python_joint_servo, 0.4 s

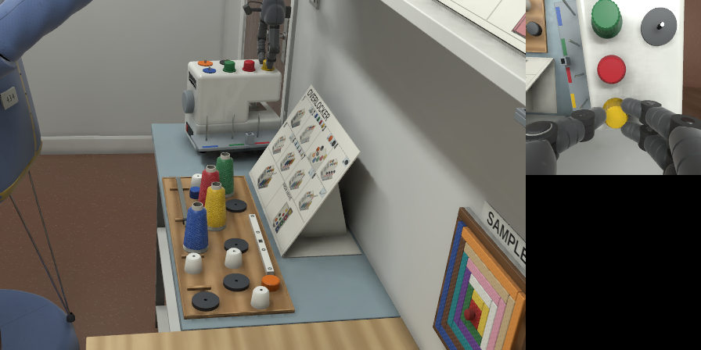R joints 133 -15 -124 65 -67 57 66, 791 270 271, -1 0 -100, -20 98 0, 17, tips 0 -20 176, 15 19 177, -15 21 177. Torso joints 470. Base. Camera 786 -1751 905, 1 90 -45, 100 3 8
arm.servo_j([2.327, -0.254, -2.165, 1.126, -1.174, 0.994, 1.152])
arm.gripper.move(0.017)
arm.move_thumb(0.000, -0.020, 0.176)
arm.move_index(0.015, 0.019, 0.177)
arm.move_middle(-0.015, 0.021, 0.177)
torso.move(0.470)
base.move(0.000, 0.000, 0.000)

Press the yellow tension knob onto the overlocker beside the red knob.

arm.servo_j([2.327, -0.255, -2.164, 1.128, -1.176, 0.992, 1.152])
arm.gripper.move(0.009)
arm.move_thumb(0.000, -0.018, 0.175)
arm.move_index(0.015, 0.017, 0.177)
arm.move_middle(-0.015, 0.020, 0.177)
